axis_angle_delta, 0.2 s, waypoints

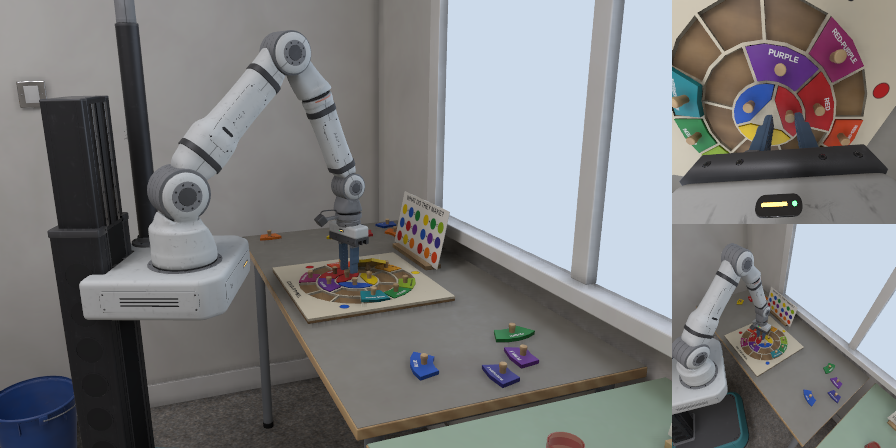R 420 257 49, 0 0 -100, -67 75 0, 30. Base. Camera 482 -1238 575, -6 96 -26, 100 6 -2

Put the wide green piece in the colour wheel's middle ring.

position: 3.7 -3.2 1.3; rotation: -0.01 0.01 -1.00 2.6
